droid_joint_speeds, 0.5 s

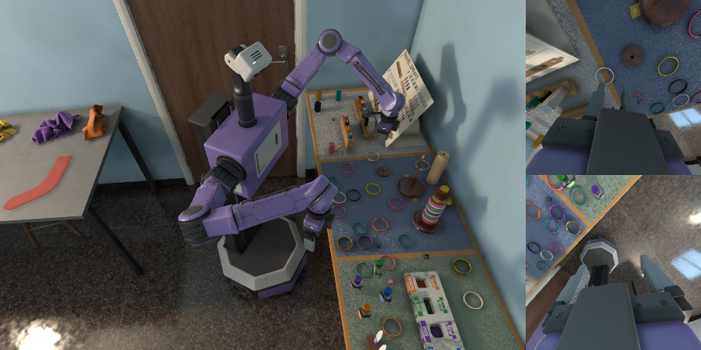R joints 146 56 55 105 -18 -120 83, 450 -272 313, 0 0 -100, -1 -100 0, 94. L joints 155 41 7 104 -29 -70 35, 482 371 148, 0 0 -100, -2 -100 0, 31. Torso joints 706. Base. Camera 645 -790 1263, -37 52 -77, 87 49 -9

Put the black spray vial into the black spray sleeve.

[0.00, 0.00, 0.00, 0.00, 0.00, 0.00, 0.00, 0.00, 0.00, 0.00, 0.00, 0.00, 0.00, 0.00, 0.00, 0.67, 0.000, 0.000, 0.000, -0.474]
